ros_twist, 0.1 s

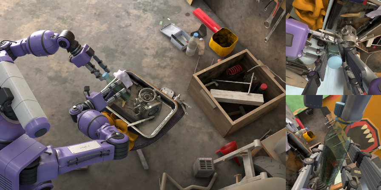R 718 115 583, 98 21 0, 14 -66 73, 46. L 663 183 643, 43 -62 -66, 64 73 -26, 32. Camera 251 -699 2062, 32 41 -85, 86 -50 9

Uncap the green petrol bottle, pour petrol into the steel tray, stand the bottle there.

right_twist: {linear: {x: 0.000, y: 0.000, z: 0.000}, angular: {x: 0.00, y: 0.00, z: 0.00}}
right_gripper: {position: 0.037}
left_twist: {linear: {x: -0.014, y: -0.018, z: 0.018}, angular: {x: -0.95, y: 1.25, z: 1.33}}
left_gripper: {position: 0.020}
